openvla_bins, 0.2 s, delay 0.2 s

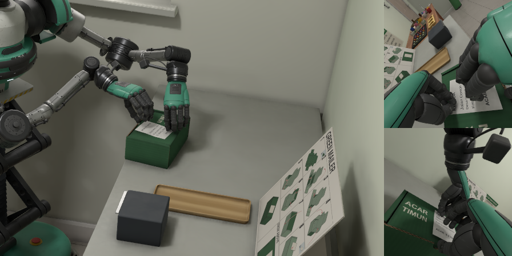R -150 -34 1974, 37 91 21, 82 -21 -54, 30, tips 15 24 125, 21 69 126, 4 70 126, -13 70 122, -28 72 110. L -66 -4 1954, -3 90 44, 2 -44 90, 0, tips 13 -43 123, 22 -50 125, 3 -52 126, -13 -51 122, -28 -53 109. Base. Camera 975, 11 -89 -45

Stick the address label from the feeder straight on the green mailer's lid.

133 132 128 139 120 149 82 128 128 128 128 128 128 128 128 128 128 128 128 128 128 128 128 128 128 128 128 128 0 128 128 128 128 128 128 128 128 128 128 128 128 128 128 128 128 128 128
